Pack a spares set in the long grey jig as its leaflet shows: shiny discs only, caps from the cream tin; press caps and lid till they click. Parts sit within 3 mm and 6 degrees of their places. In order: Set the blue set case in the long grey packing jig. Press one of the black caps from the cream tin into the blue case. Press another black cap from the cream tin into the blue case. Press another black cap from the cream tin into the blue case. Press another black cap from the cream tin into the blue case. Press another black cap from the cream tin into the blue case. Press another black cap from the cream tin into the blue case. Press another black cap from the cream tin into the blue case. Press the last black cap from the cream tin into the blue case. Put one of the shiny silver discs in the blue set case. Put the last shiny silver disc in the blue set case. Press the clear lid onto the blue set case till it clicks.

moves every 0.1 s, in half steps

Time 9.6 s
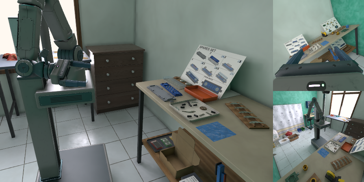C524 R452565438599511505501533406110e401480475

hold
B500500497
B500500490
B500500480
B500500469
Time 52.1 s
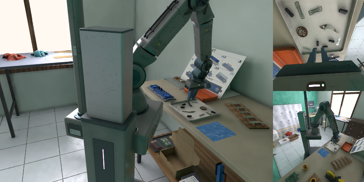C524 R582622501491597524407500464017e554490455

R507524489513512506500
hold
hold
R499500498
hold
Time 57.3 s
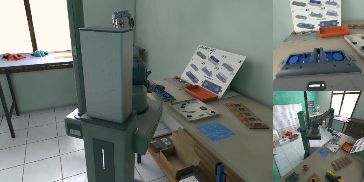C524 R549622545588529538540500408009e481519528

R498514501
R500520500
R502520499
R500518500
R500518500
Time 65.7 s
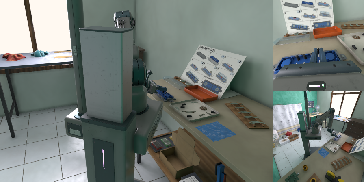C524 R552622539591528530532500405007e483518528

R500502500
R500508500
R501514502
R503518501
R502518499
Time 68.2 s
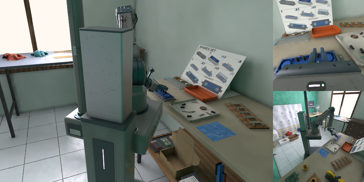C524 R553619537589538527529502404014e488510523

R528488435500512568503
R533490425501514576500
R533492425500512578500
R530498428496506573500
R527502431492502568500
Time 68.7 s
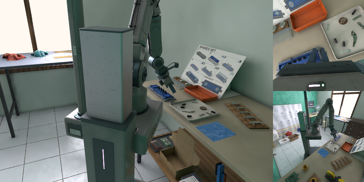C524 R561617518549585519512515402017e514482491

R526508429486500570500
R531512426481500574500e567510475
R533516425479502575500e565536524
R530518435480502570500e576558550
R524522447483502555500
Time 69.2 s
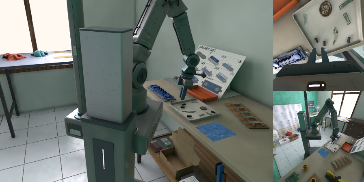C524 R569620498486599504504504400017e533487486

R514528468490502533500
R504524486496502514500
R499512496499500504500
hold
hold
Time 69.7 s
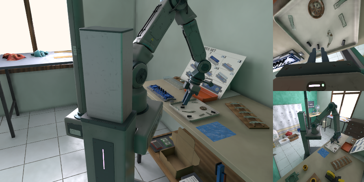C524 R571625494471596500503501400017e541494490

hold
R501512502500502500500
R498522501498504501500
R498524501498504501500
R500518500
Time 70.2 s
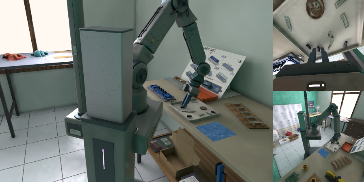C524 R570629494470595499501500400017e543496492

R500516500
R501516502
R500510500
R502504499502500499496
hold
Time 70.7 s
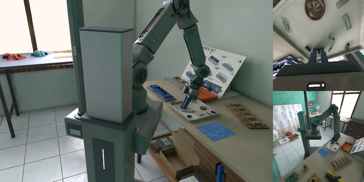C524 R571631494470596500501500400013e545498493

R500500500500500500497
hold
R498502501500500500497
hold
R498498501
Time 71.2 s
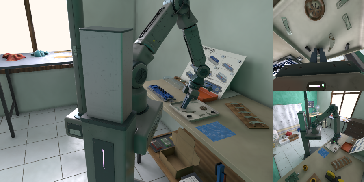C524 R571631494471596500501500400008e545498493

R499480503499500498500
R495462510501500491497
R481458536507498472500
R465464563513496453500
R454468581519496438500
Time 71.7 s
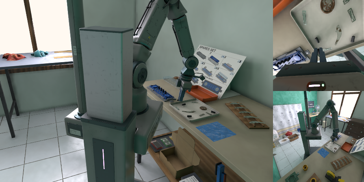C524 R565622504496600507504507400006e532488489

R452470587519496432500
R452474588516496431500
R454478592516496429500
R452484595512492426500e420526574
R451490597508488425500e402554608
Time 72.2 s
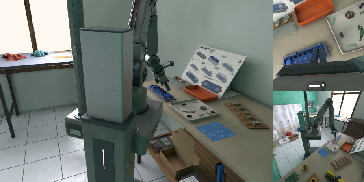C524 R552617529556580522517514403006e509483494

R448496601505484422500
R449502598504480420500
R452508588505480428500
R460514573505482441500
R478522546504488463500
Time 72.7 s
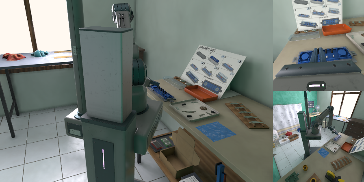C524 R539618551587532536538501408006e481509522

R494528519502494482500
R501518504
hold
hold
hold
hold
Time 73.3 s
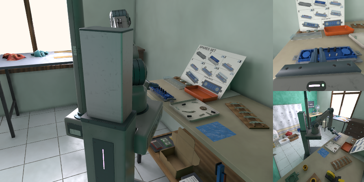C524 R539621553588528538540500408006e478517526

R497504510
R493508515
R494508513
R496504508
R499510504
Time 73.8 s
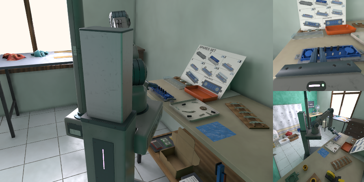C524 R538623555588528538540500408008e477519527

R501518502500500500506
R500520500
R500520500
R503518501500500500506
R502520499
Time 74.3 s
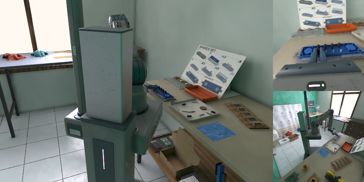C524 R538626555589526538539500408010e476523529

R503520501
R503518501498498505506
hold
hold
R503510501
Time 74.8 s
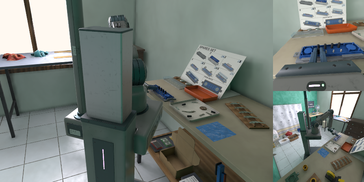C524 R538626555589526539540501408009e476524530

R503504501496500506510
R503502501498500505504
R502502499499500503496
R500502500
R500500500
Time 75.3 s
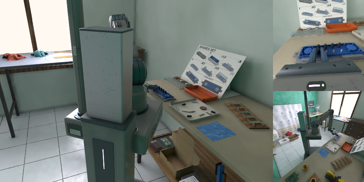C524 R538627555588528538540500408015e477523529

R500492500
R500482500
R500472500
R501470497501502502500
R505474490498516507500
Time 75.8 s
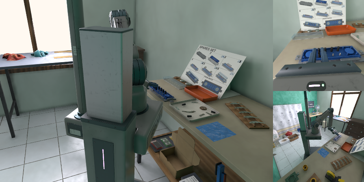C524 R538621555588529536538500408015e477517526

R512480481494532515500
R521486469494552525500
R526492459495568535500
R527494457499576540500
R527494457506580540500
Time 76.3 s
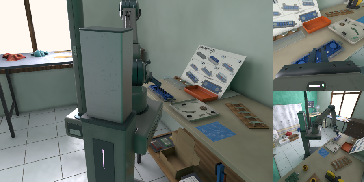C524 R544618545582555486483501402015e491505520

R529494454511580538500
R530496453515578537503
R529496454521578535500
R529498454526580531500
R528498452530580526500
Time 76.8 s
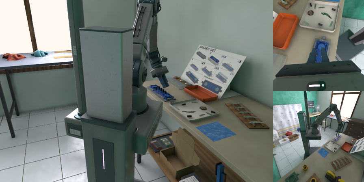C524 R552617533536582454421501439018e515498511

R530500453532580521500
R529502454535578515500
R529504454537578510500
R528504452540578505500
R529504454540578499500
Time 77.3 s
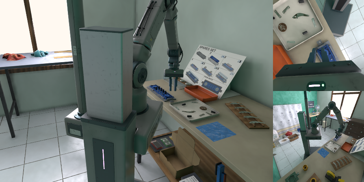C524 R560618520499597476400501509018e530490495

R529506454538578493500
R529508454536576488500
R529510454534576482500
R529510454533578478500
R529510454529576473500
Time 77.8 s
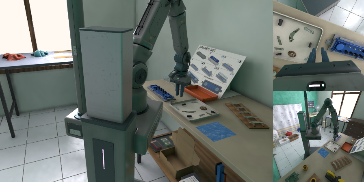C524 R568620508509599508432500574018e532483480

R527510457522572471500
R519518470515552476500
R511526482507530485500
R506520492502514493500
R501508497
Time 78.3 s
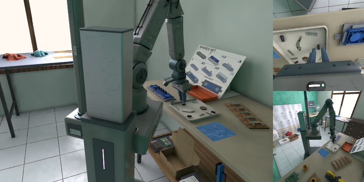C524 R571625502527596511462500592018e531485483

hold
hold
hold
hold
hold
R503514501500502500500
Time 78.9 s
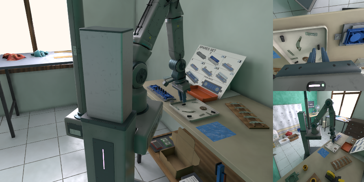C524 R571625502527596511462500592018e531485484

R505528502500504500500
R503532503
R501526502
R500514500
R500504500500500500496
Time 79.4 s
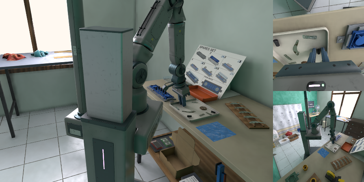C524 R572631502527596510463501593018e537490488

hold
R498500501500500500496
hold
R500500500501500502497
hold
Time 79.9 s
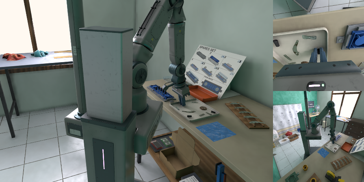C524 R572631502527596511463500593007e537490487

R500496500
R499476503498494501497
R496458506498484505500
R486460520489458518500
R478474533481432530500
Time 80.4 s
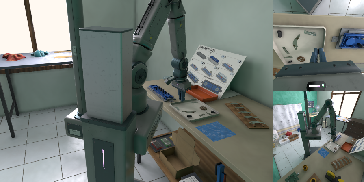C524 R570624505516598510443501582006e533485482

R474482541474420530500
R474482541469418528506
R472482541465418523500
R474484541462418518500
R473486539459418510500
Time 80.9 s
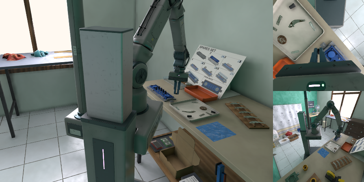C524 R563619516496598480402500519006e535488487

R471488540459420504500
R471490540459420497500
R473492539461418490500
R473492539462418483500
R473494537465418478500
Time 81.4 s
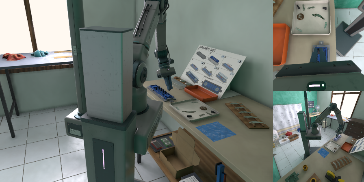C524 R555616527531583454417500445006e523495505

R473496537469418473500
R475498538472420469500
R475500538477420465500e418520537
R475502538484418461500e414522532
R473502539490418459500
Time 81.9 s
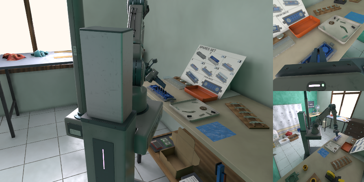C524 R548616538581556483479500402006e501500516

R473502537496418459500
R476506536501420460500
R478510533507426464500
R483522523507450477500
R491530510505476490500
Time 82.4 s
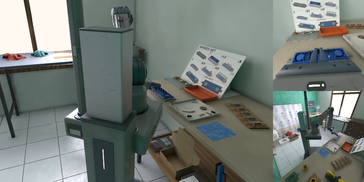C524 R542620546588529536538500408006e480514525

R499520503501492497500
R502508499500498500500
R501500497500500500506
hold
R500500500500500500506
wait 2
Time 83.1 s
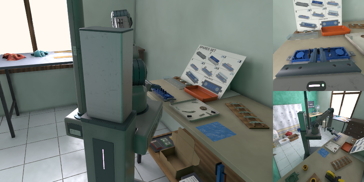C524 R542621547588528538540500408009e479517527

hold
R500500500500500500506
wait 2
R498504507
R494506513
R494506513
R496504508
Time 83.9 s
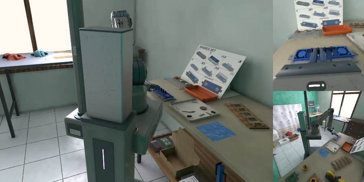C524 R541622549588528538540500408009e479518527

R499510503
R500518500
R500520500
R502518499
R502518499
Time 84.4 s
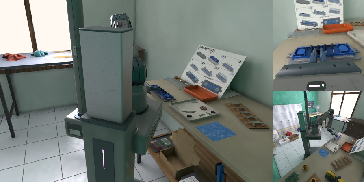C524 R541626549588527539540500408009e478522529

R502522499e508518510
R503520501497500503506
hold
hold
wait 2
R503510501
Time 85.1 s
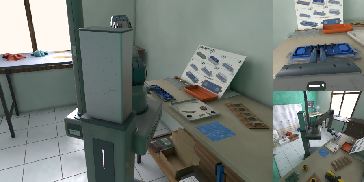C524 R541627549588526539540500408009e479524530

R503504501498500505510
R502502499498502505504
R502500499499502503496
R500492500
R498482501
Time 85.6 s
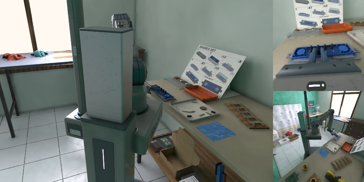C524 R541625549588528538539500408015e480522529

R498472501
R501470497499500503500
R513474487494506506500
R529480473490518514500
R554486449482534527500
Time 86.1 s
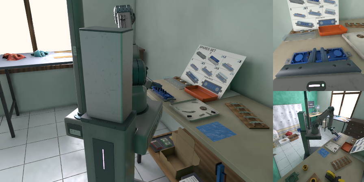C524 R545619545589537528531497405015e483511524

R573488428476548540500
R583490416479556550500
R584492414483558555500
R585494416492556556500
R584498418499550553500
